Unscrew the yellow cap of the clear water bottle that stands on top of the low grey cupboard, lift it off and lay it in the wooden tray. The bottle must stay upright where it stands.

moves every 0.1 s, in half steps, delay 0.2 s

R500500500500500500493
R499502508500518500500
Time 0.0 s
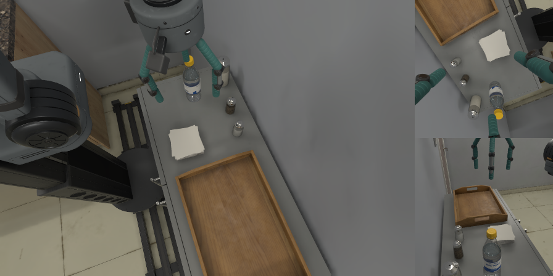C568 R487592321504600499417503444128e430510300

R498504522502544500480
R497508538504572498500
R496512548508596497479
R494514555510608497500
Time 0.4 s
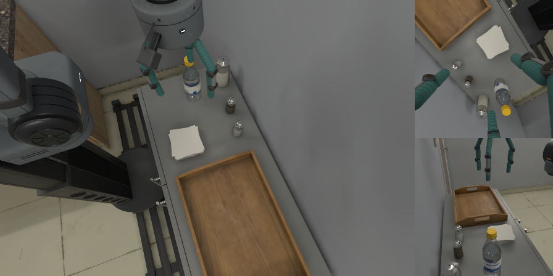C568 R486593324505600499407504465113e430510301

R496512556510612497483
R497514558508612499500
R495514559508612501479
R495516559508612501500
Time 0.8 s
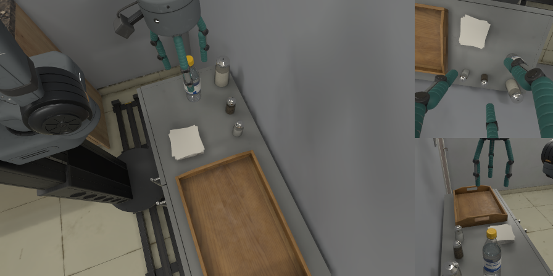C568 R486596336507600501410506543089e430509307

R494516557508612501482
R494518555508612503500
R496518552508610503478
R496518550506610504500
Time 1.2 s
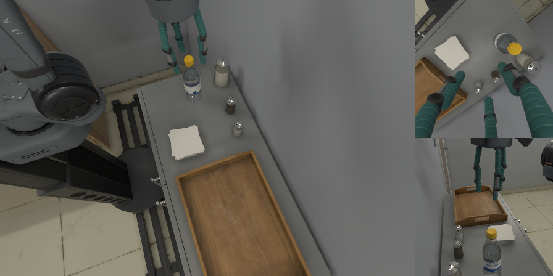C568 R484600350506600501483500599061e433510318

R494518549504612504485
R493520545504614504500
R495522541502614504500
R497522534502612504500e515504537
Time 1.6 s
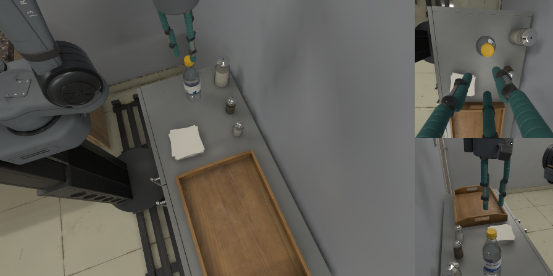C568 R483604359504600501553497585039e435510326

R499522532502610504500e515506533
R498524526500612502500e511506533
R498526520500612502500e507504534
R497524514500602500500e502502528
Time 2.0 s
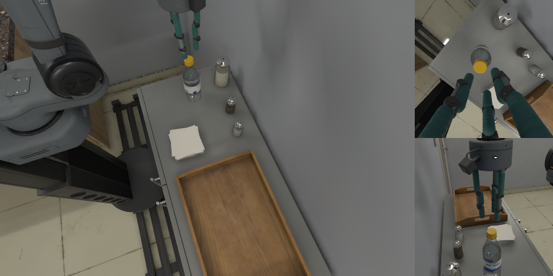C568 R483609367501600500599499517038e438511335

R499518508500582500500
R500512502500558500500
R500508500500538500500
R500504500500520500500
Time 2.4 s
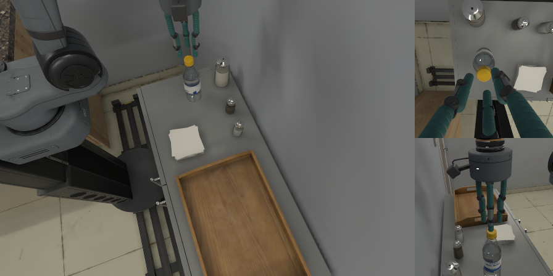C568 R482614370500600500584500446038e439512341

R500502502
hold
hold
R500500500500500498476
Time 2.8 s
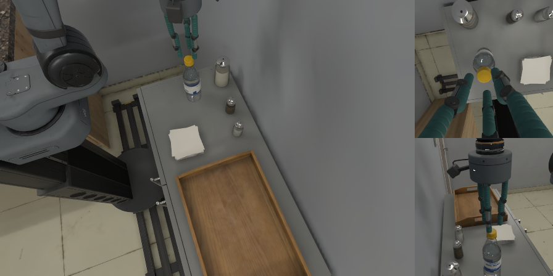C568 R482614370500600500579500439038e439512342

hold
hold
hold
hold
hold
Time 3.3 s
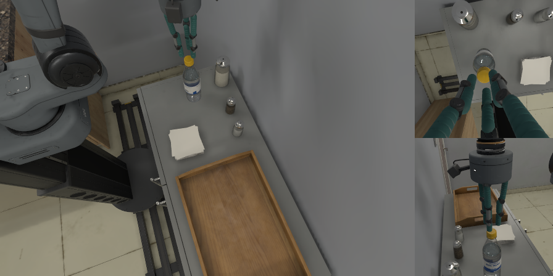C568 R482614370501600500579500439023e439512342

hold
R500510500
R498524498
R498528498
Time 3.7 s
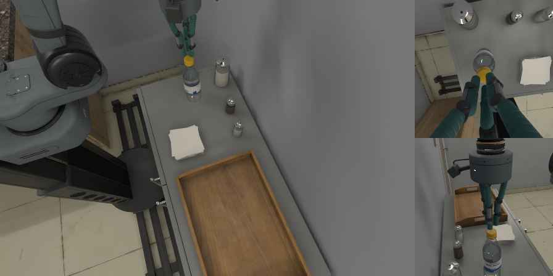C568 R482614370501600500579500439014e439512342

R500520500
R500516500
R500518500
R500520500
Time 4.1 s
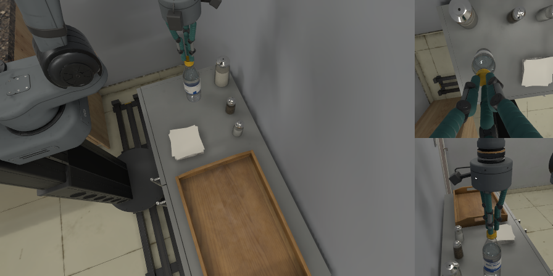C568 R482619370500600500579500439014e441512343

hold
hold
R500522500498498502500
R500524500498496502500
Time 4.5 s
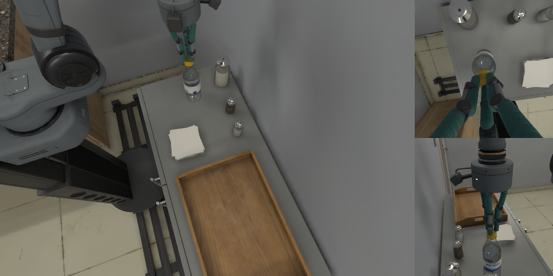C568 R482620370501600500579499439014e441512344

R500526500498490502500
R500526500500484502500
R500528500498478502500
R500528500498472502500
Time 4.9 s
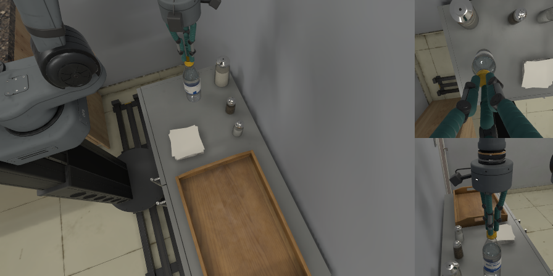C568 R482620370501600500582499442014e441513343

R500528500498466502500
R500528500498464502500
R500528498498464502500
R500528498498464502500
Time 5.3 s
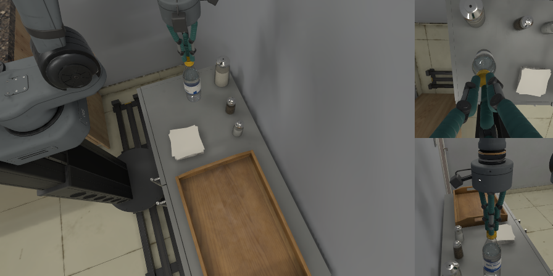C568 R482620370501600501590499457013e442513343

R500528498498476502500
hold
hold
R502528498498486502500
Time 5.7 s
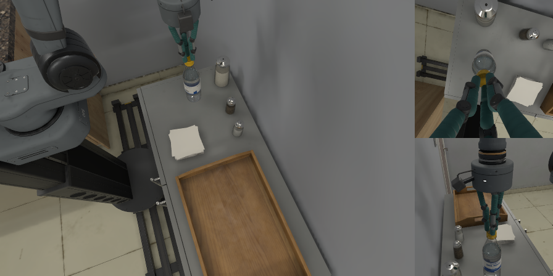C568 R482620370501600501597499477013e442513342

R502528498498472502500
R502528498498464502500
R502528498498464502500
R502528500498476502500
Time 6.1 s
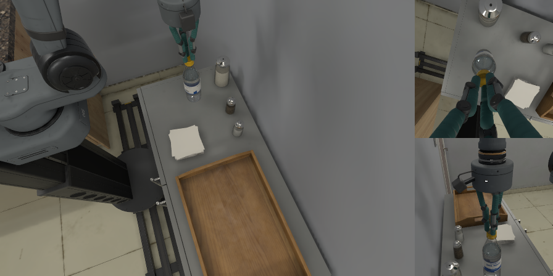C568 R482620370501600501599499490013e442513342

hold
R502528500498496502500
hold
R502528498498494502500
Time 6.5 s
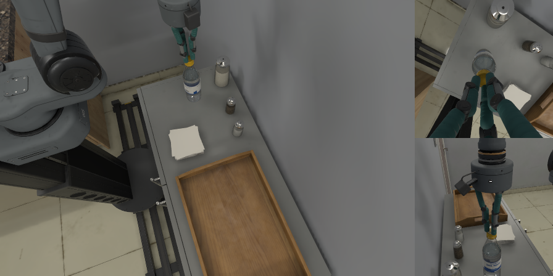C568 R482620370501600500600499503013e443513342

R502526498500478502500
R502524498498456502500
R502522500498432502500
R500520500498414502500
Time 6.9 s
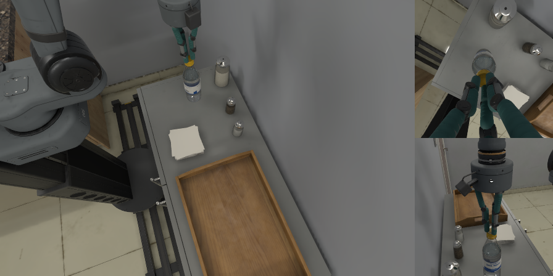C568 R482620370501600501599499510013e443513341

R500516500498412500500
R500512500498424500500
R500502500500454502500
R500496500500482502527
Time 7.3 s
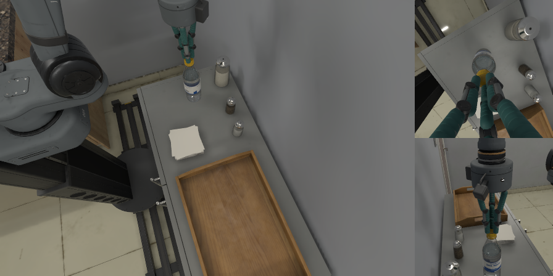C568 R482619370501600500574499567013e443513340

R500494500
hold
hold
hold
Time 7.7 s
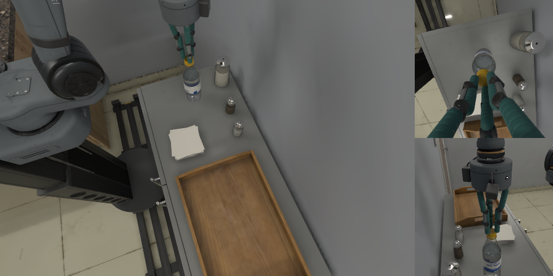C568 R482619370500600500564500576022e443513339

hold
R500502500
R500508500
R500516500
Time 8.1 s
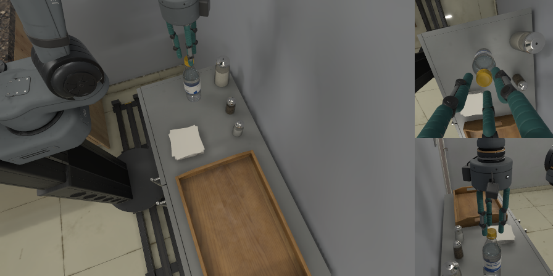C568 R482619370500600500564500576040e443513339

R500516500
R500510500500500500460
R500506500
hold
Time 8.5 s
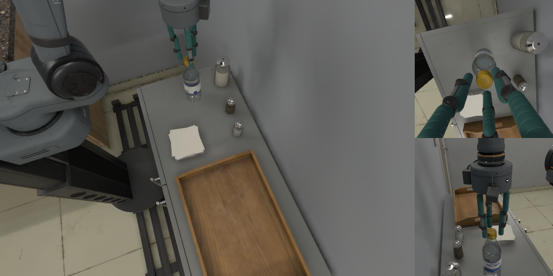C568 R482621370500600500564500577040e444513340

hold
hold
hold
hold
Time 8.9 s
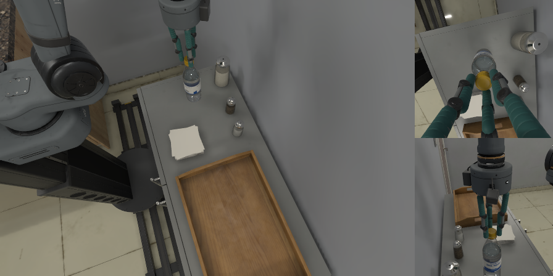C568 R482622370500600500564500577031e444514340

hold
hold
hold
R500508500500498500500
